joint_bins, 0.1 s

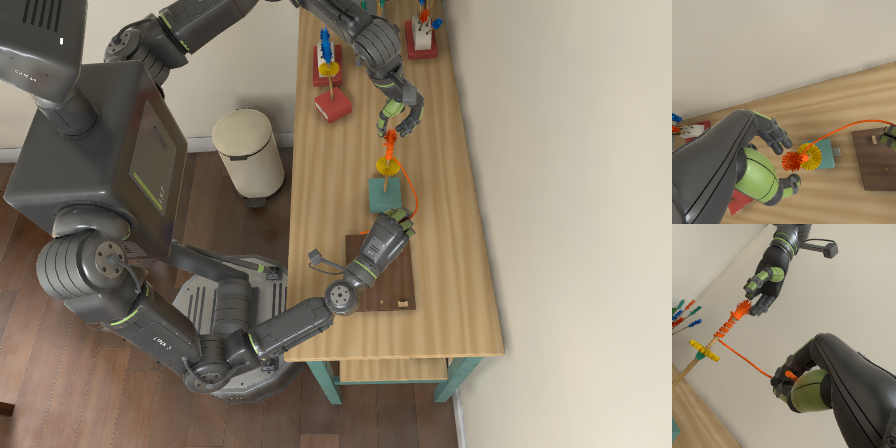R joints 18 18 -25 90 121 -24 -93, 556 -19 181, 59 67 -44, 29 33 90, 0, tips 15 43 124, 23 49 125, 6 48 125, -10 43 56, -22 42 51. L joints 107 28 -103 84 90 -84 79, 541 126 289, -32 -14 -93, -85 -39 35, 34, tips 15 -23 124, 24 -71 125, 6 -71 125, -10 -40 65, -22 -40 57. Torso joints 456. Base. Camera 471 -515 1056, -6 48 -87, 100 -2 -8

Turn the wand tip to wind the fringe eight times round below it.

128 128 128 128 128 128 128 0 128 128 128 128 128 128 128 128 128 128 128 128 128 128 128 124 132 134 129 129 136 85 89 128 128 128 128 128 128 128 128 128 128 128 128 128 128 128 128 128 128 128
